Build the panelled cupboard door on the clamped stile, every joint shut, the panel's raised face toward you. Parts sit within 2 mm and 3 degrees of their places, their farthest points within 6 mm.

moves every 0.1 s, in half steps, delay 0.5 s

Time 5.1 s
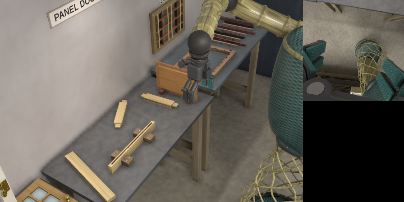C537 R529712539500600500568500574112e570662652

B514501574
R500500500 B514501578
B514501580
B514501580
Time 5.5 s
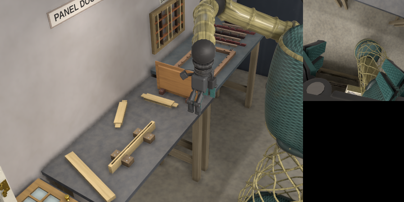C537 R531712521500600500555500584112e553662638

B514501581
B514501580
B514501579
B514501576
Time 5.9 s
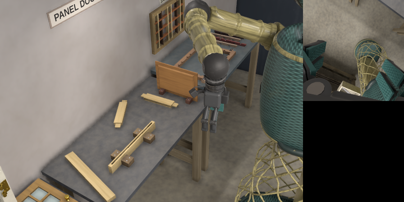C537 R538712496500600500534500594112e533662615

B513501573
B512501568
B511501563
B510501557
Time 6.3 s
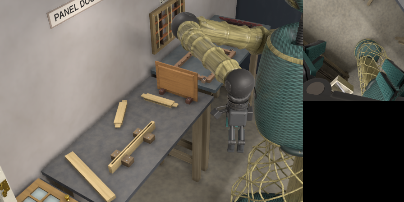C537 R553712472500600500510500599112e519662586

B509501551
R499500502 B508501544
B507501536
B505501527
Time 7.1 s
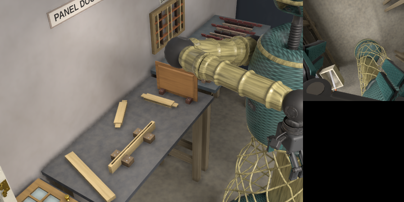C537 R586712443500600500472500596112e511662536

R499500502
hold
hold
R492502506500500500462
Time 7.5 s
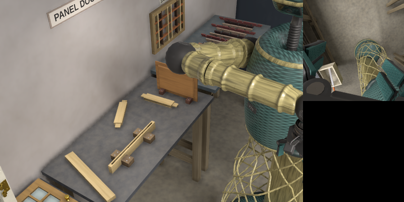C537 R592712440500600500466500594112e511662528

R482506516500502500500
R467512530500504500500
R453518544500506500500
R440524557500506500500
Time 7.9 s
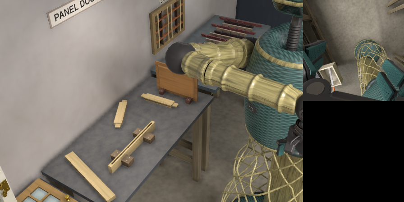C537 R592712440500600500466500594112e511662528

R431528567500508500500
R427532575500508500500
R429530576501508498500
R431530577503508500500
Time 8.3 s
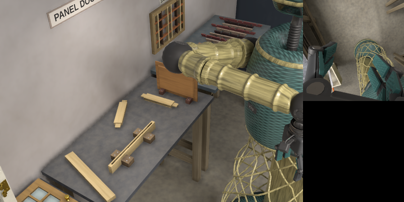C537 R588714443500600500467500594072e507663531

R432532579502510501500
R435532578502510501500e452526590
R436532580503508500500
R435534581503508500500
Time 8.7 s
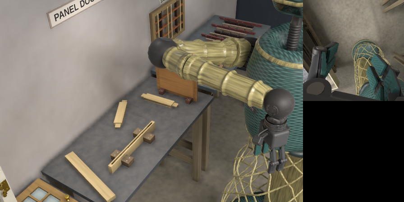C537 R574720458500600499472501596074e494666547

R437532583500508500500
R439532582500508500500
R441532584502510501500e476528605
R443532585502510501500e481532604
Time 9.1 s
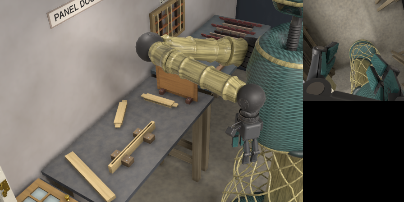C537 R559727475500600499479501598074e482671567

R443532585502508501500
R444534586503508500500
R447534589503508500500
R447534589502510501500e504534618
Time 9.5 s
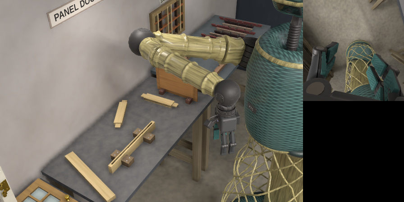C537 R545735494501600499485501599074e474677591

R450534588502510501500e509538617
R452534590500508500500e520532620
R452532590500508500500e528528620
R453534591502508501500e533534621
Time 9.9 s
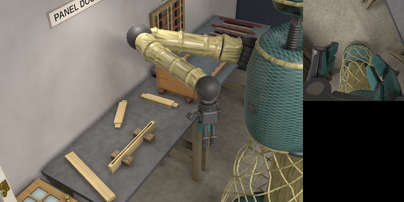C537 R533742511500600499491501600074e471683616

R455534592502510501500e541534617
R456534594503510500500e548530618
R457534592502508501500e555532613
R460536592502508501500
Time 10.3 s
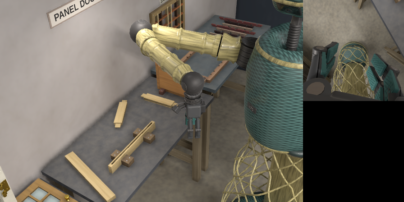C537 R521750533500600499499501600074e473691643

R462534593502508501500
R462534593502510501500
R462536596500510500500
R464536597500508500500e585528589
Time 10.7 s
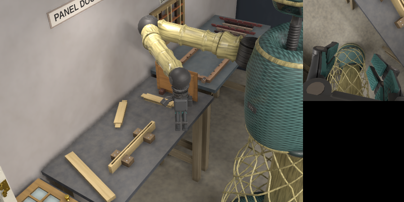C537 R510758554500600499506501600074e482698671

R466534597502508501500e586530584
R469534597502510501500
R470536595502510501500
R472536596502508501500
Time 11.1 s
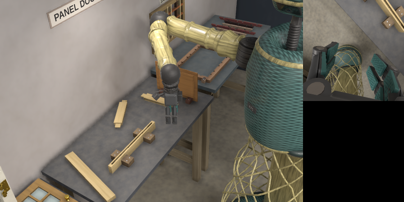C537 R502766575500600500513500599074e498704695

R474536598502508501500
R475536599500510500500
R476536597500508500500
R479536597502508501500
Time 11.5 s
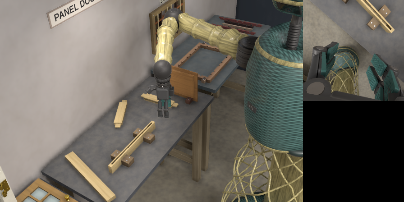C537 R494774597500600499519501598074e518710714

R481538598502510501500
R481538598502510501500
R482538600503508500500
R485538599503508500500
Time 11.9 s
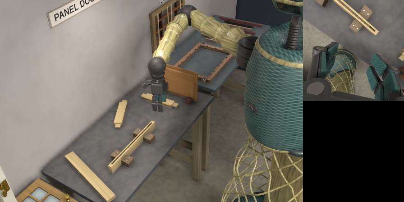C537 R489782616500600499525501597074e538712727

R488538599502510501500
R491540599502510501500
R491540599502508501500
R492542597500508500500e545492511
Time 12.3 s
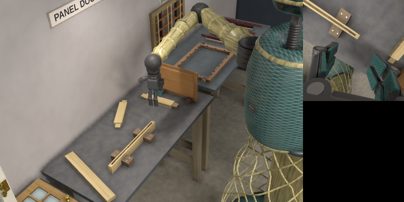C537 R483791641500600499533501595074e555714735

R494542599500508500500
R498544597502508501500
R500548594502510501500
R502554588502510501500
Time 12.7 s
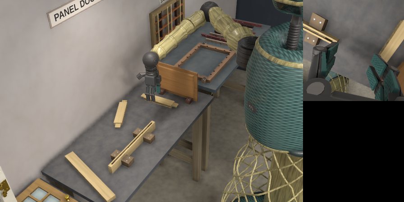C537 R481799661500600500538500592074e569714738

R503558578502508501500
R503556562502506501500
R504548542502504501500
R503532521502504501500
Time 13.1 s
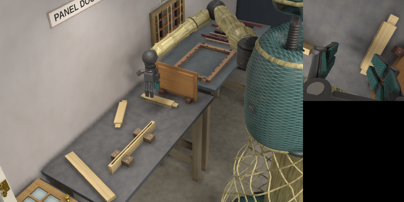C537 R479810685501600500544500590074e578713740

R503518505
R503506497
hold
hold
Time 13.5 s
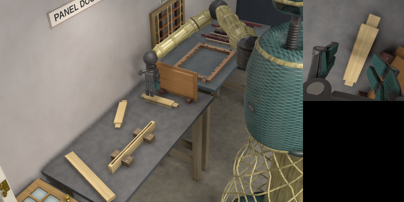C537 R479823703500600499550500587074e581714740

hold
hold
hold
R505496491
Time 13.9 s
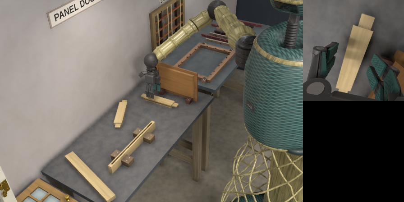C537 R480829708500600500552500586074e580714740

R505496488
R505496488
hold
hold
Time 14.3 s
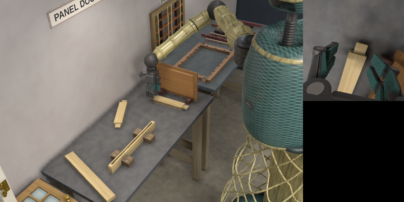C537 R480829707500600500552500586074e581714741

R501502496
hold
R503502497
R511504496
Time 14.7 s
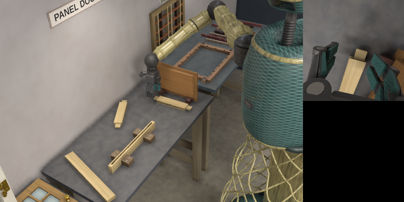C537 R480828706500600500552500586074e582714741

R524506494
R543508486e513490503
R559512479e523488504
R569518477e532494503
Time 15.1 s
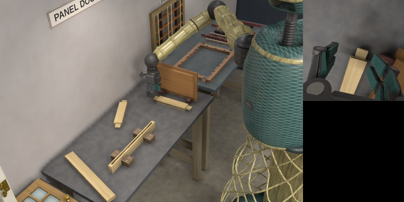C537 R480828706500600500552500586074e581714741

R568522478
R554532482
R536538488
R515540494
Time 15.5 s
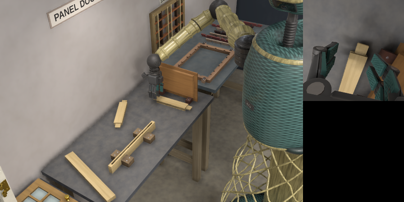C537 R485828704500600500552500586074e584712741

R503538500
R499528502
R497518503
R499510504
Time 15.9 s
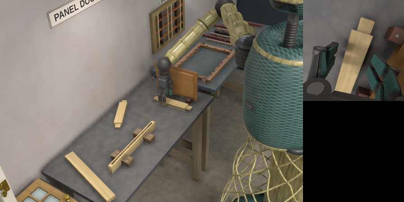C537 R499833699499600500552500586074e592711741

hold
hold
hold
hold
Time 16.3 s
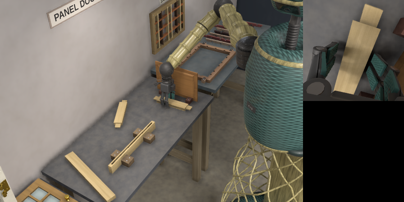C537 R501840698500600500552500586074e588712741

hold
R500496497
R500496500
hold
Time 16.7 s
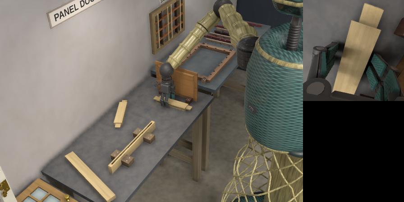C537 R501842699500600500552500586074e587712741

hold
hold
R501498496500500500460
R501500496500500500460
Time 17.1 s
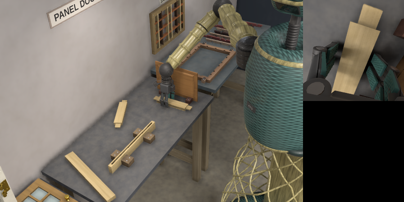C537 R501842699500600500552500586074e587712741

R501500496500500500460
R501500498501500498460
R501500498501500498490
R501500498500500500490
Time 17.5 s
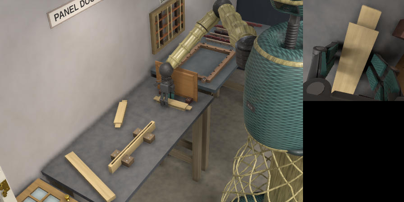C537 R501842700500600500552500586074e588712741

R501496498500500500490
R501490498
R498480496500504500500
R492468494500510500500
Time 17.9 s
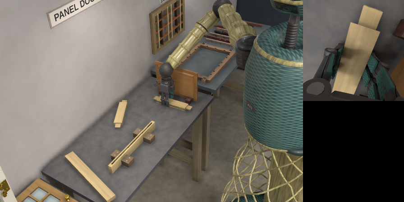C537 R501841699500600500552500586049e587712741

R486456486499518502500
R481448479499524504500
R476446475498528509500
R472452471494530513500
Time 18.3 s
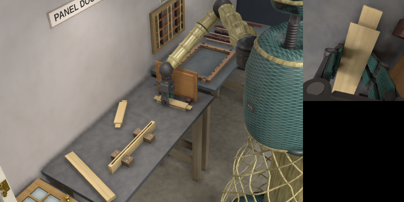C537 R501841699500600500552500586049e588712741

R468458466493530518500
R467460465493530520500
R465462463492530522500
R465464463491530521500
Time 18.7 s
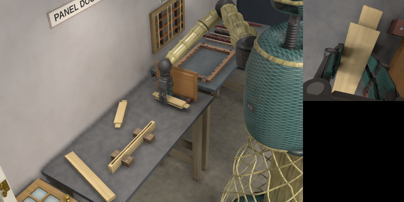C537 R498831697498600500562501578049e592712741

R465466461488528521500
R464466459488526521500
R464466459488528521500
R462466458485528521500
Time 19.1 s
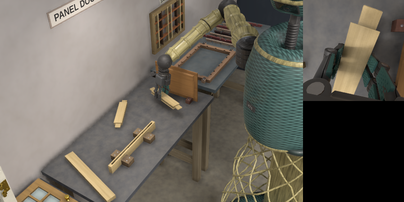C537 R491822690485599497578513561049e596714742

R462468455483526520500
R462470455483526520500
R461470452482526522500
R460468448482526522500
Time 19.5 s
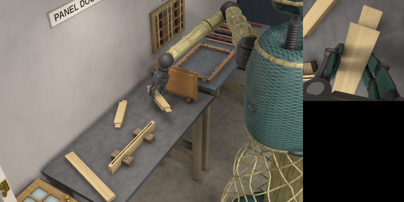C537 R483814682469595495586530541049e598718741

R461466444482526519500
R460468441482526519500
R462470440481524520500
R461470437479524519500
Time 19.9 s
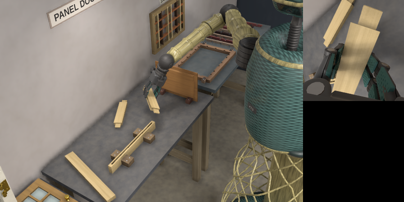C537 R474807672453588493586547518049e596722741

R461472437479526519500
R461474437480526517500
R461476434480526517500
R461478431479526516500
